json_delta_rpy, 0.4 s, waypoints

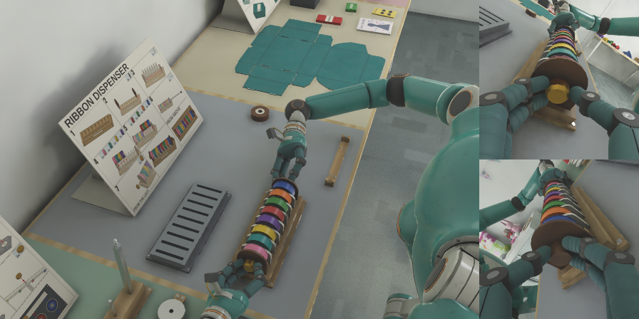R 462 -108 837, -19 96 -21, 65 -4 -76, 14, tips 0 -16 144, 12 11 145, -12 18 146. L 458 172 834, -5 -98 -20, -89 -5 45, 22, tips 0 20 145, 12 -19 146, -12 -20 147. Base. Camera 236 762 1750, 28 -68 -68, -93 -37 -1

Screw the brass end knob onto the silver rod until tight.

{"right": {"position": {"x": -1.7, "y": -0.3, "z": -2.2}, "rotation": {"roll": -0.2, "pitch": 0.0, "yaw": 0.3}, "grip": 0.00, "thumb": {"thumb_x": 0.0, "thumb_y": 27.7, "thumb_z": -14.9}, "index": {"index_x": 0.0, "index_y": -13.0, "index_z": -5.0}, "middle": {"middle_x": 0.0, "middle_y": -26.0, "middle_z": -12.0}}, "left": {"position": {"x": 0.0, "y": -0.1, "z": 0.2}, "rotation": {"roll": 0.1, "pitch": -0.2, "yaw": 0.0}, "grip": 0.23, "thumb": {"thumb_x": 0.0, "thumb_y": 3.6, "thumb_z": 0.2}, "index": {"index_x": 0.0, "index_y": -3.4, "index_z": 0.1}, "middle": {"middle_x": 0.0, "middle_y": -3.4, "middle_z": 0.1}}, "base": {"forward": 0.0, "left": -0.1, "turn_left": 0.0}}
